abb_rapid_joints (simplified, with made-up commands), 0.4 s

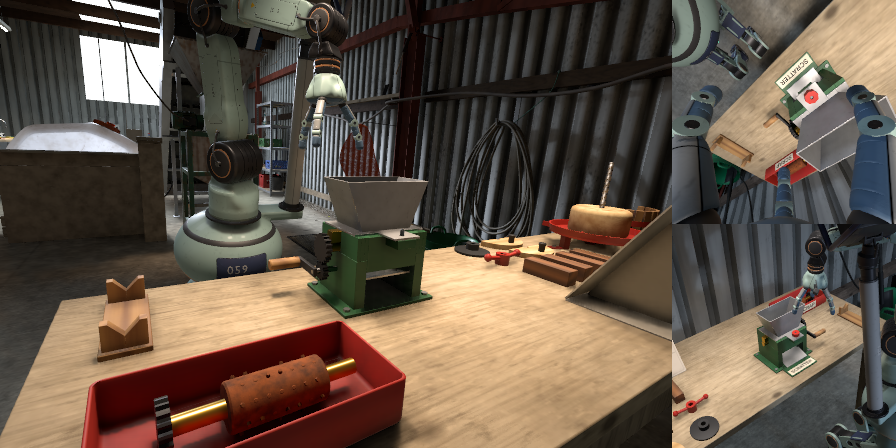R joints -32 -20 116 -8 71 16, 260 138 316, 5 1 -100, 95 30 5, 142, tips 0 -82 146, 71 41 147, -71 41 146. Torso joints 158. Base. Camera 996 -246 314, -85 48 -22, 49 87 5
MoveAbsJ [-32.0,-19.7,116.3,-7.5,71.0,15.9], v10, fine, tool0;
g_MoveTo 142.1;
Set_thumb [0.0,-81.7,146.4];
Set_index [71.4,41.2,146.5];
Set_middle [-71.0,41.3,146.3];
Set_torso [157.6];
Set_base [0.0,0.0,0.0];

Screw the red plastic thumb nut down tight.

MoveAbsJ [-29.7,-14.2,106.8,-5.8,77.1,6.1], v100, fine, tool0;
Set_thumb [0.0,-81.8,146.4];
Set_index [71.2,41.7,146.4];
Set_middle [-71.1,41.1,145.9];
